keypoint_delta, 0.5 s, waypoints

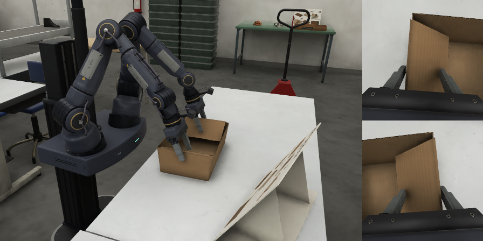R 24 596 1030, 36 92 -12, -32 0 -95, 74. L 107 597 1275, 36 93 -13, -32 0 -95, 74. Base. Camera 684, 1 41 91, 100 -1 0

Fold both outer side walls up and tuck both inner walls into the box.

R530532473425517493445516551 L540532502448516559424516487 B500500500
